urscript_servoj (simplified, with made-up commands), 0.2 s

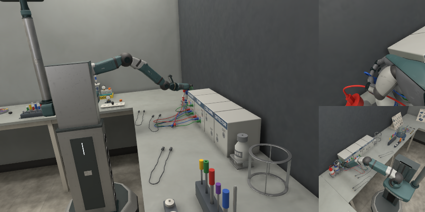R joints 76 69 66 -29 77, 296 -798 174, 74 -56 -36, -60 -80 1, 0, tips 18 37 106, 22 51 108, 7 44 64. Torso joints 690. Base. Camera -1425 -339 588, 95 -11 -30, -14 -99 -8
servoj([1.3273, 1.2066, 1.1518, -0.4976, 1.3379])
rq_move(255)
set_thumb([0.018, 0.037, 0.106])
set_index([0.022, 0.051, 0.108])
set_middle([0.007, 0.044, 0.064])
set_torso([0.690])
set_base([0.000, 0.000, 0.0000])

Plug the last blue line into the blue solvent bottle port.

servoj([1.3260, 1.2432, 1.1232, -0.4986, 1.3378])
set_thumb([0.019, 0.048, 0.101])
set_index([0.022, 0.041, 0.102])
set_middle([0.007, 0.045, 0.063])
set_base([0.000, 0.000, -0.0005])
